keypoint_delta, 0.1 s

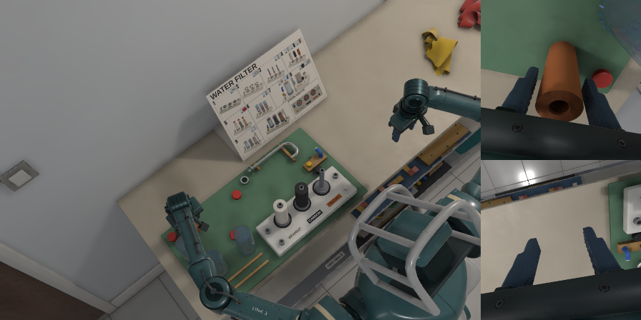R 326 1330 769, 0 100 0, -78 0 -62, 54. L -373 1487 570, -9 99 11, -78 0 -62, 55. Base. Camera 2393, -12 88 47, 99 13 0

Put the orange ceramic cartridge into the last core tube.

R500500500 L501501500499500500499501500 B500500500
